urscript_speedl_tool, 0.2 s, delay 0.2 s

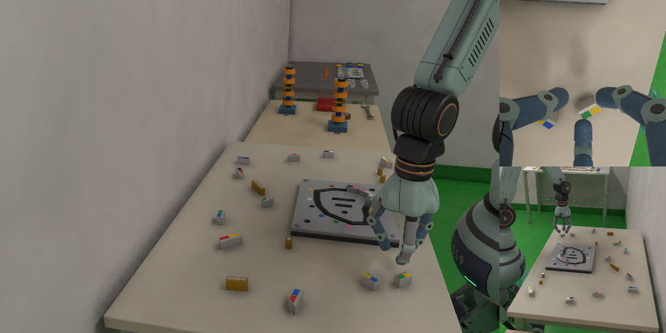R 266 426 607, 0 100 2, 78 1 -63, 30, tips 0 -23 146, 20 11 147, -19 12 147. Base. Camera 484, 0 40 92, 100 0 0

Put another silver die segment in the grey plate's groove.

speedl(in_tool([-0.015, 0.006, 0.005, -0.02, 0.00, -0.02]), a=5)
rq_move(202)
set_thumb([0.000, 0.000, 0.000])
set_index([0.000, 0.000, 0.000])
set_middle([0.000, 0.000, 0.000])
set_base([0.000, 0.000, 0.00])
